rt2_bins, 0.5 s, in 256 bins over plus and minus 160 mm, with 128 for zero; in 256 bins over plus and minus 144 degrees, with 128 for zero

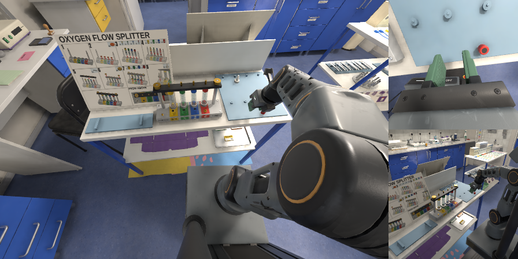R 380 -103 70, 34 4 -94, 10 -100 0, 33. Base. Camera 8 166 495, 52 -1 -86, -1 -100 0

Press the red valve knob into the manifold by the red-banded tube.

0 131 85 117 128 128 128 164 128 128 128
